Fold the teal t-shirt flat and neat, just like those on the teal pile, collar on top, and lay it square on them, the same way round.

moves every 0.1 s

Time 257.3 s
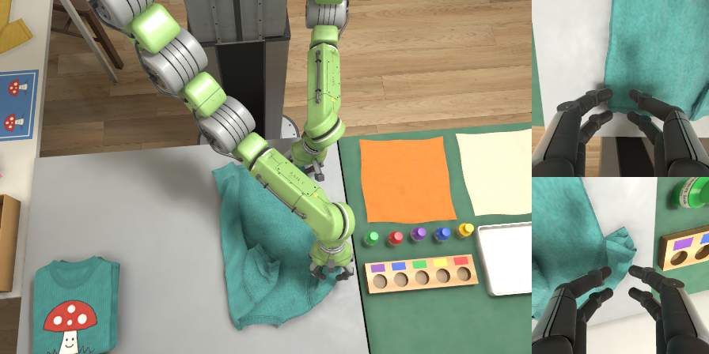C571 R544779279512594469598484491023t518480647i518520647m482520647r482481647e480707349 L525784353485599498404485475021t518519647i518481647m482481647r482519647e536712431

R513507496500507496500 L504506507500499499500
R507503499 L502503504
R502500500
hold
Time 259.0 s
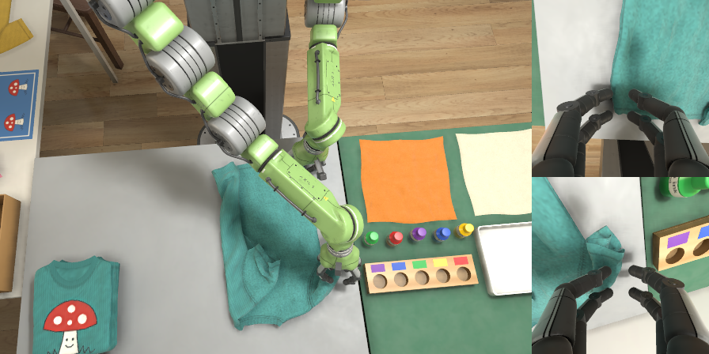C571 R548782277512594467598483487023t518480647i518520647m482520647r482481647e485702346 L527786355486599499405487473021t518519647i518481647m482481647r482519647e536713432

R500506500497496504500 L500507501500497500500
R500506500497495504500 L500507501500497500500
R500507500497495505500 L500506501500497500500
R501506501497495504500 L500505501501497500500
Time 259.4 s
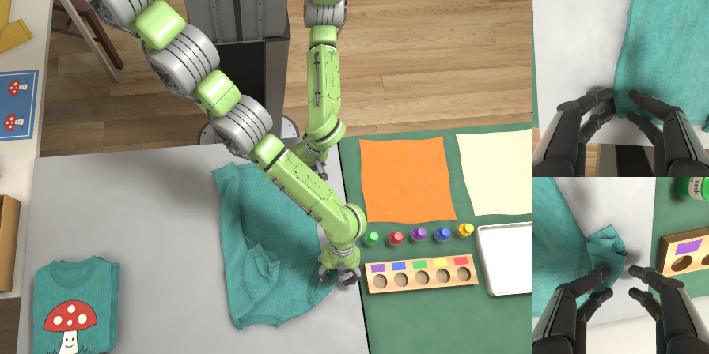C571 R549786276508593463599490495023t518480647i518520647m482520647r482481647e489698345 L527790355486599498406486468021t518519647i518481647m482481647r482519647e535713432

R500505501497496503500 L500505500
R499504501498498502500 L500504500500498500500
R499500500499499501500 Li500498501
hold
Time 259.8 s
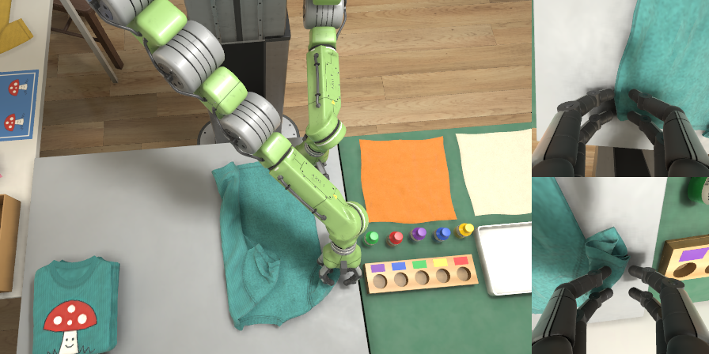C571 R549787276506592461600493499023t518480647i518520647m482520647r482481647e492694344 L528791355486599498407487465019t518519647i518484645m482482646r482518647e535714431

R499500500 Li500496502
hold
Li500495502m500499501
hold
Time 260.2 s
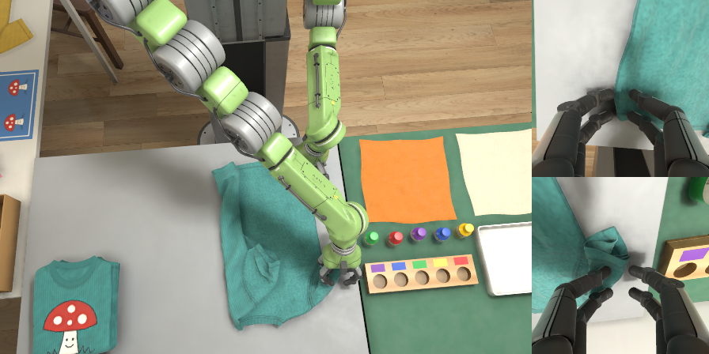C571 R549787276506592461600493500023t518480647i518520647m482520647r482481647e492693343 L528791355487599498407487465019t518519647i518484645m482482646r482518647e535714431

R499499501t500503500i500497500m500497500r500503500 Lt500497500i500499502m500502501r500497500
R498499501t500505500i500494500m500495500r500505500 L498503501t500494500i500502501m500504500r500495500
R498500501t500505500r500505500 Li500503501m500505500
R498500501t500505500i500494500m500495500r500506500 L497504502t500494500i500503501m500505500r500495500
